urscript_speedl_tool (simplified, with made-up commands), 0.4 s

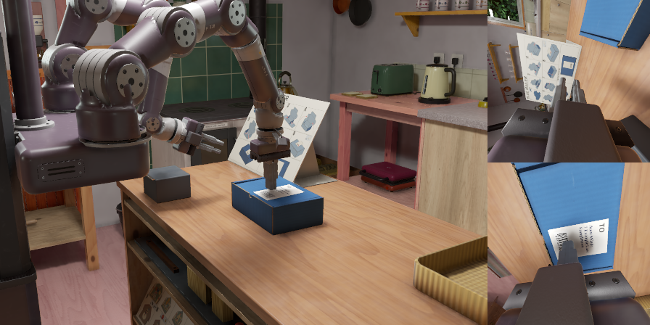R 67 416 1296, 2 100 3, 89 -4 45, 0. L -83 350 1458, 79 41 46, -37 91 -19, 14. Base. Camera 516, 0 26 96, 100 1 0

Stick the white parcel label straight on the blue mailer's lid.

right: speedl(in_tool([-0.001, -0.035, 0.048, 0.00, 0.00, 0.00]), a=5)
right: rq_move(254)
left: speedl(in_tool([-0.001, 0.001, -0.002, 0.00, 0.00, 0.00]), a=5)
left: rq_move(217)
set_base([0.000, 0.000, 0.000])
